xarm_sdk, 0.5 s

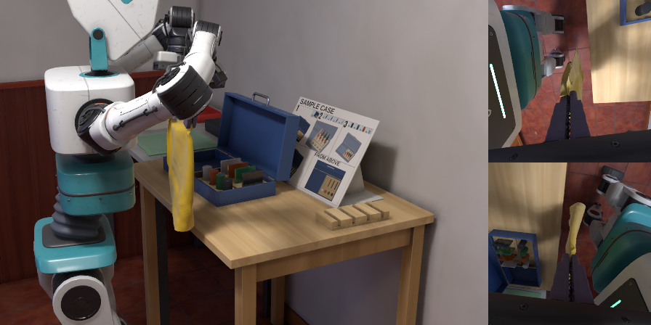R 279 -110 340, -7 43 -90, -99 -16 0, 3. L 264 -11 336, -12 -18 -98, 97 17 -15, 3. Base. Camera -71 -1671 744, 29 91 -31, 95 -30 0
right.set_servo_cartesian([279.4, -110.0, 339.7, 180.0, 25.9, -80.5])
right.set_gripper_position(20)
left.set_servo_cartesian([263.8, -10.9, 336.4, -171.2, 9.0, 101.0])
left.set_gripper_position(20)
base.move(0.0, 0.0, 0.0)

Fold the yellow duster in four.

right.set_servo_cartesian([291.9, -108.2, 236.7, 172.8, 25.7, -83.6])
right.set_gripper_position(28)
left.set_servo_cartesian([274.2, -7.8, 233.8, -171.1, 15.3, 101.9])
left.set_gripper_position(17)
